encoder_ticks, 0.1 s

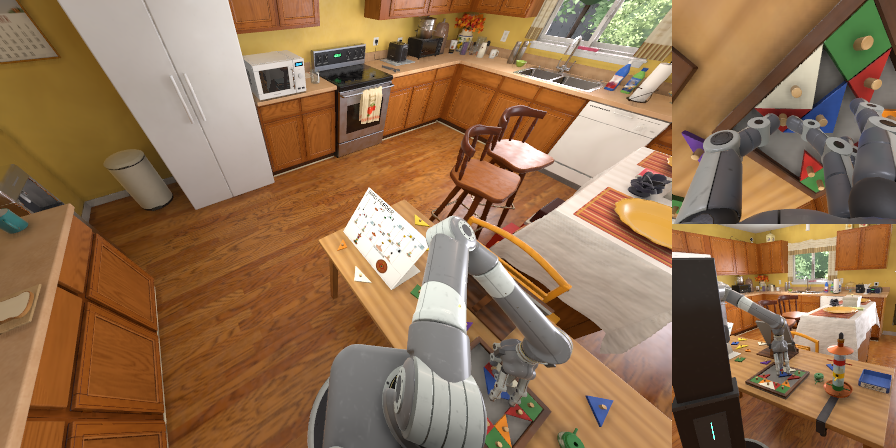R joints 11 89 -60 115 79 72 40, 228 -398 45, -5 1 -100, -99 13 5, 8, tips 0 -18 175, 30 95 176, 0 13 178, -30 94 176. Torso joints 874. Base. Camera 18 165 1001, 66 7 -75, 11 -99 0
2178,3059,1362,3361,2952,2872,2498,8,0,-18,175,30,95,176,0,13,178,-30,94,176,874,0,0,2048

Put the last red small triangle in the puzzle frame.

2178,3059,1362,3362,2952,2872,2497,9,0,-19,175,30,94,176,0,15,178,-30,94,176,874,0,0,2048
